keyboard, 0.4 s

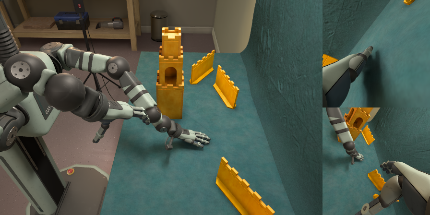R -108 443 412, -1 100 1, 82 0 58, 81, tips 13 -26 94, 18 104 95, 3 105 96, -10 106 92. L 119 847 680, 14 99 2, -98 14 -16, 25, tips 47 -87 63, 23 -120 82, 4 -130 83, -15 -122 82. Camera 822, -1 66 75, 100 1 0

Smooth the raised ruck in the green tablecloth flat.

L> a26 r33 w2 x2 index 0 1 0
